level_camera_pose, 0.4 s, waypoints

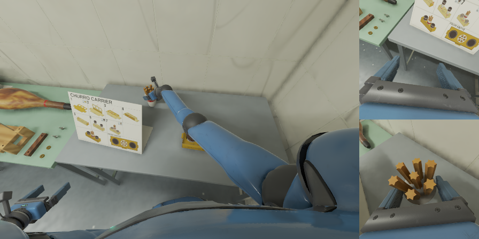R -206 656 697, -58 62 53, 67 0 74, 82. L -519 615 100, -8 64 76, 99 0 10, 94. Base. Camera 1602, 0 81 59, 100 0 0
R448664424442562553567500574082 L370654275492564576599500510094 B500500500

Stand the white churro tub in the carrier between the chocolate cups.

R448664424442561553567500574076
